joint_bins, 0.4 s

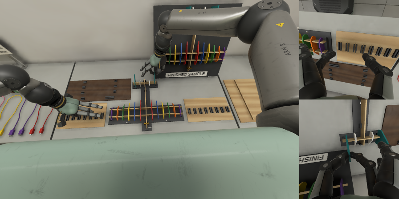R joints 94 18 -110 79 -65 11 63, 588 -64 112, -1 13 -99, 1 99 13, 0, tips 0 -8 144, 23 78 145, 0 7 146, -23 83 143. L joints 100 82 -118 133 -70 -6 48, 337 335 109, 0 -14 -99, 0 99 -14, 69, tips 0 44 145, 23 -101 131, 0 -42 147, -23 -102 129. Torso joints 743. Base. Camera 117 -2 682, 45 -3 -89, -6 -100 0

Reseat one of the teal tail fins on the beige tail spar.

124 127 127 126 130 126 127 0 128 128 128 128 127 129 128 128 128 128 124 130 128 128 128 128 128 128 128 141 128 128 128 128 128 128 128 128 128 128 128 128 128 128 128 128
